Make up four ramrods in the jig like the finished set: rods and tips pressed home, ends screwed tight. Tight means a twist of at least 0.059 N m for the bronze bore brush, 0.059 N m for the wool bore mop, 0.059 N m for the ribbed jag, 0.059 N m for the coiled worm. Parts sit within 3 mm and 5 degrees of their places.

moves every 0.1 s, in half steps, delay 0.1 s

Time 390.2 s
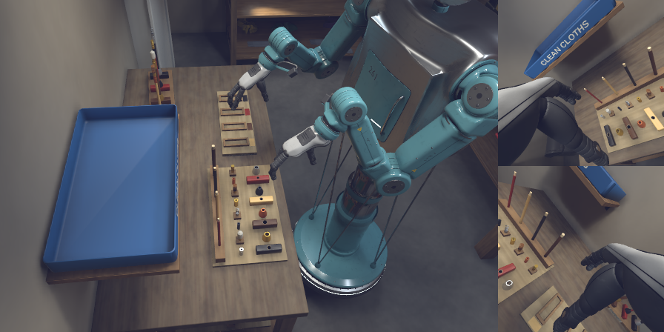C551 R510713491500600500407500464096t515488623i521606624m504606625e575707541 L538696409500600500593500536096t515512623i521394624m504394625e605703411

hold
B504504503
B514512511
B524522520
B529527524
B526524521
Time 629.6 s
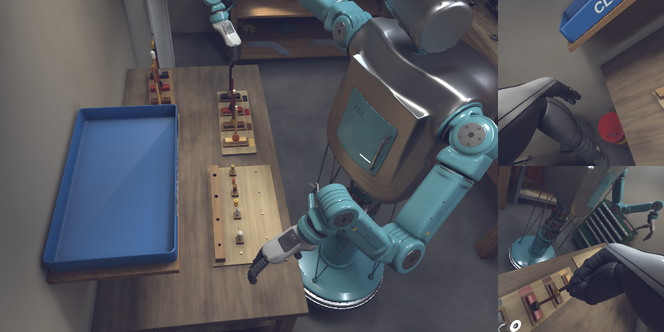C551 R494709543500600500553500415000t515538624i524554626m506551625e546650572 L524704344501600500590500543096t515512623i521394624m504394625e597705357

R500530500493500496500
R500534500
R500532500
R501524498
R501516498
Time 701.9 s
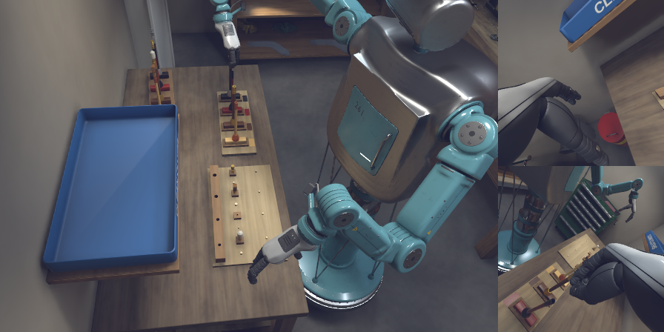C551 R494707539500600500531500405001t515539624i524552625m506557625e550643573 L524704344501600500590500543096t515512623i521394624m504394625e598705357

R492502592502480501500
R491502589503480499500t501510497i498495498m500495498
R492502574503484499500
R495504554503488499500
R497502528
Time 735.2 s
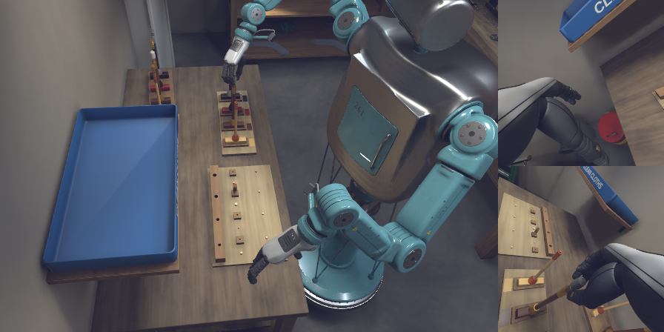C551 R497713522496600495440493420026t516526625i524568625m506567625e565634577 L524704344501600500590500543096t515512623i521394624m504394625e598705357

R500460500
R501450485
R504466448501502498500m500501500
R506492418e454472477
R506512398501504498500e430480469
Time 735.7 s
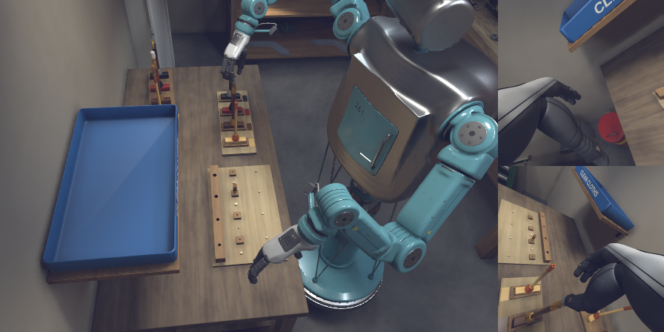C551 R497705515496600495439494421035t516522625i524571625m506572625e566630577 L524703344501600500590500543096t515512623i521394624m504394625e598705357

R508524390501502498500e425526480
R509526388499502497500e428596495
R506528395500504500500
R500532406500506500500
R499540412500506500500e453688452
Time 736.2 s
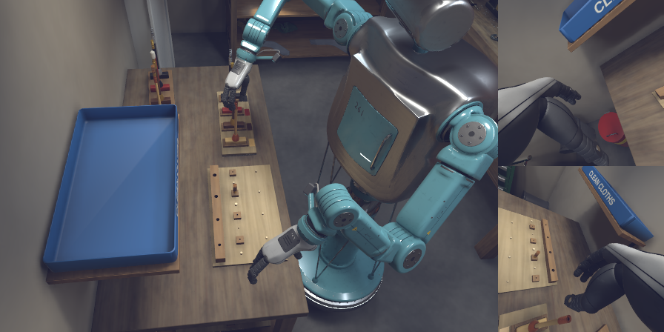C551 R499712487498600497437497422035t516522625i524571625m506572625e547647572 L524704344501600500590500543096t515512623i521394624m504394625e598705357

R502552411502504501500
R503564410502504501500
R503574414503504499500
R503580419
R504582421500502500500
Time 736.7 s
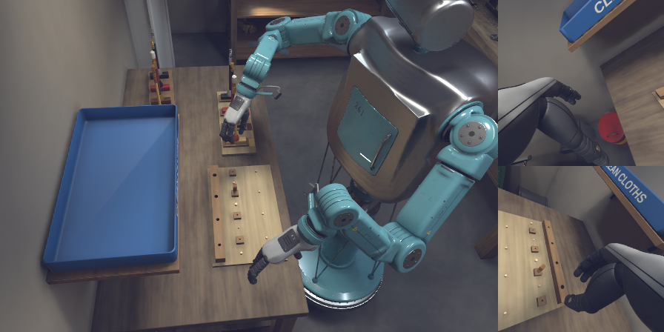C551 R499728464499600499434498425035t516522625i524571625m506572625e537688554 L524704344501600500590500543096t515512623i521394624m504394625e598705357

R503582423501504498500
R501580422
R501578427502504501500
R502568447
R502554470
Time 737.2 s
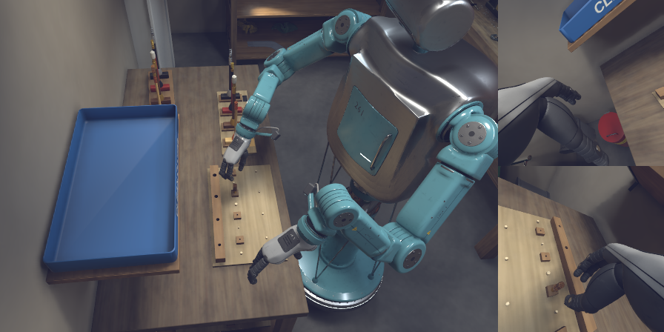C551 R500750444500600500432500427035t516522625i524571625m506572625e537706533 L524704344501600500590499543096t515512623i521394624m504394625e598705357

R500530487t499500500
R500512496
hold
hold
R501516503t500504500i500498500m500498500
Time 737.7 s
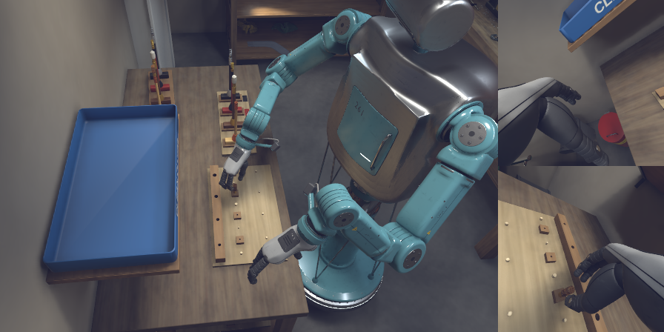C551 R500755441500600500432500427035t515522625i524571625m506572625e539710528 L524704344501600500590500543096t515512623i521394624m504394625e598705357

R502532501t500506500i500495500m500495500
R501538498t500506500
R500534500t500506500i500495500m500495500
R500524500t500506500i500495500m500495500
R500512500t500505500i500495500m500495500
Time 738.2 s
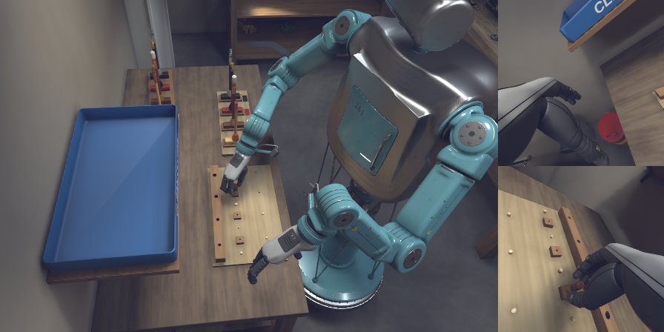C551 R500763441500600500432500427022t515529625i524566625m506566625e541711528 L524704344501600500590499543096t515512623i521394624m504394625e598705357

Rt500505500i500495500m500495500
Rt500505500i500495500m500495500
R500500500t500506500i500495500m500495500
Rt500506500i500495500m500495500
Rt500501499i500494500m500500499
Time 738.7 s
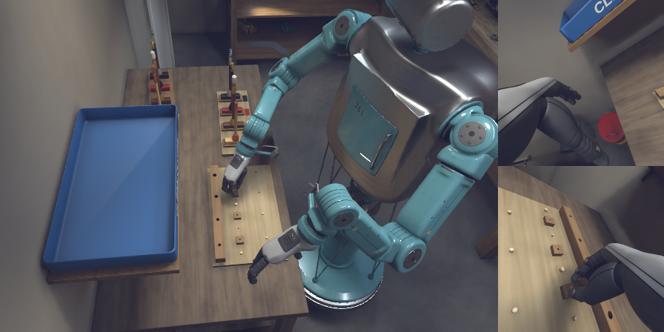C551 R500764441500600500432500427008t515536625i524558626m506559626e542712527 L524704344501600500590500543096t515512623i521394624m504394625e598705357

Rt500504499i500499500m500499500
Rt501509497i499498499m500497499
Rt501513496i499497498m500494498
Ri499495498
hold
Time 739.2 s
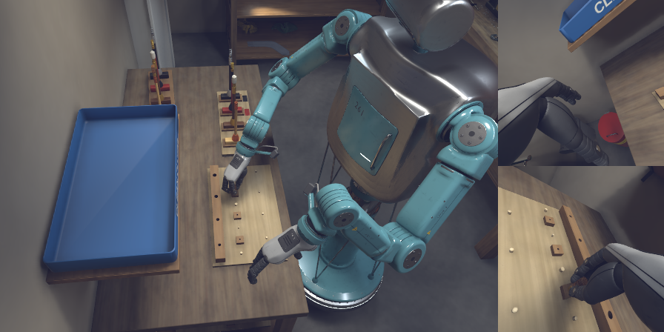C551 R500764441500600500432500427005t515538625i524557626m507559626e542712527 L524704344501600500590500543096t515512623i521394624m504394625e598705357

R500496500
R500490500
R500482500
R500478500
R500476500i498494498m499494497
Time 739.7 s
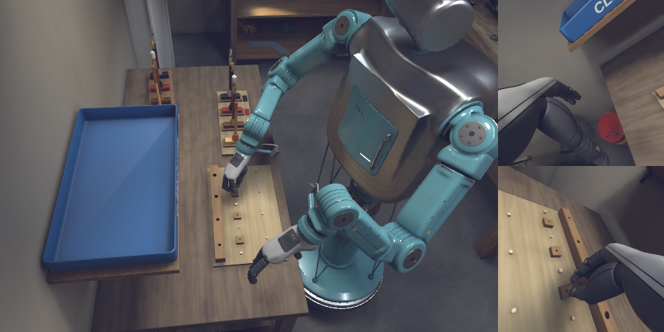C551 R500762441500600500432500427005t515538625i524557626m507559626e541711528 L524704344501600500590500543096t515512623i521394624m504394625e598705357

R500480500
R500488500t501512496
R500496500501500498500
hold
hold
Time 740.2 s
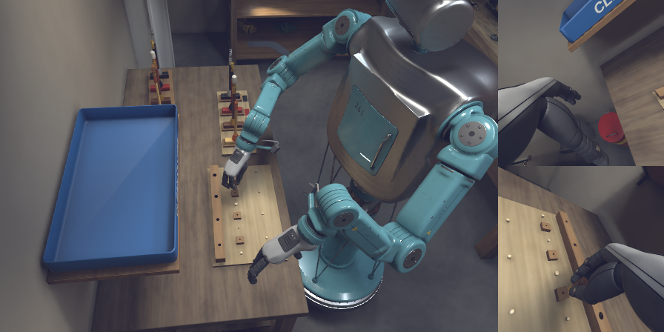C551 R500758441500600500432500427005t515538625i524557626m506558625e540710528 L524704344501600500590500543096t515512623i521394624m504394625e598705357

R501474503500496500500
R500448509500490500500
R499438524500480500500
R500444536500468500500
R497446541500462500500
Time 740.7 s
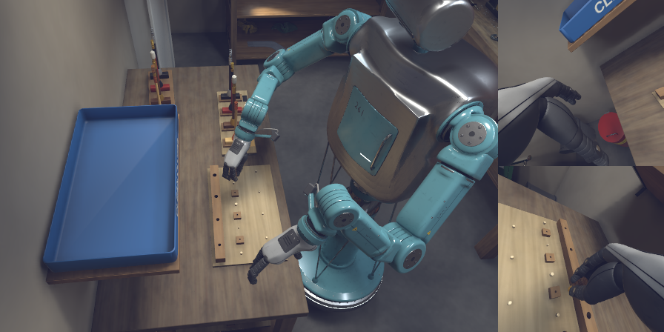C551 R500748445500600501440501420005t515538625i524557626m506558625e537706532 L524704344501600500590500543096t515512623i521394624m504394625e598705357

R497448541500462500500t501513495i499493497m500493497
R498448539498462499500t501514495
R500450540499462497500
R499450542501464498500
R497450541500464500500
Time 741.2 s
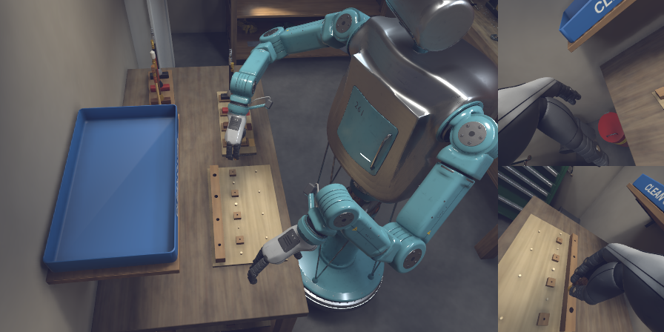C551 R500734456500600500472500404004t515538624i524556625m506558625e532693545 L524704344501600500590500543096t515512623i521394624m504394625e598705357

R500450540500462500500
R500448540501462498500
R498448539501462498500
R498450539500462500500
R500450540500462500500
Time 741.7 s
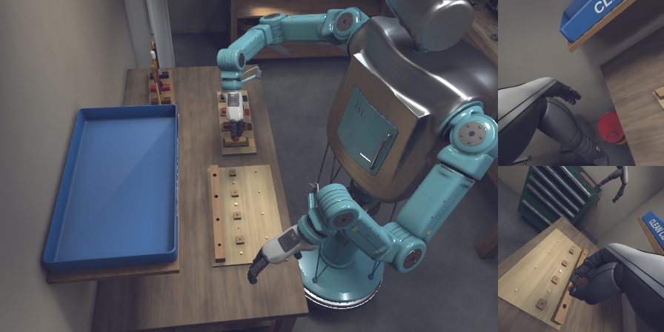C551 R499720467500600500506500400004t515538624i524556625m506558625e530682551 L524704344501600500590500543096t515512623i521394624m504394625e598705357

R500450540501462498500
R499452542501462498500
R498456544500462500500
R499464547500462500500
R499472551503462499500
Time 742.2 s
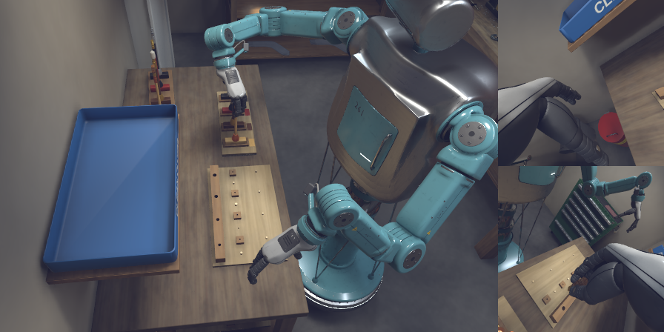C551 R499707478500600500540500409004t515538624i524556625m506558625e529676553 L524704344501600500590500543096t515512623i521394624m504394625e598705357

R499482555503462499500
R499492560500464500500
R498500562500464500500
R499504560500464500500
R500504549503472499500
